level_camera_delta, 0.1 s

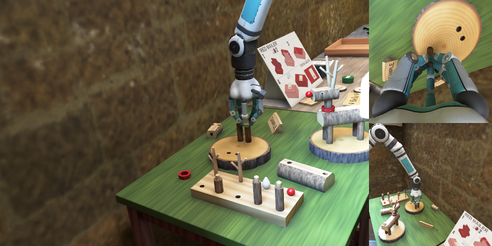R 148 438 1062, -2 100 1, -84 -2 54, 9, tips 0 -13 145, 12 -4 145, 7 10 146, -7 11 146, -12 -3 145. Base. Camera 544, -5 36 93, 99 13 0

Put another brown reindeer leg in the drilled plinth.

R500500500500500500503t500498500i502500500m502502500r498502500l498499500 B500500500
